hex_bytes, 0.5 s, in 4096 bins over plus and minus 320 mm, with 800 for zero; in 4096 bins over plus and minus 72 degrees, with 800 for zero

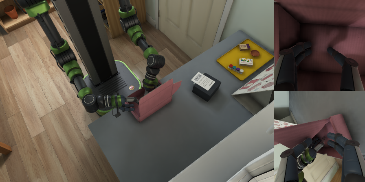R -100 998 511, 73 67 12, -67 74 -5, 40, tips 0 -28 145, 12 29 146, -12 29 146. L 9 1102 616, 21 95 -25, -83 4 -56, 41, tips 0 30 146, 12 -29 146, -12 -28 147. Base. Camera 1845, -8 86 51, 100 9 0

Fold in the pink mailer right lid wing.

8587C885183883C7E0A5B8007F48058008008008008008008008008008008008009EC800800800800800800800800800800800800
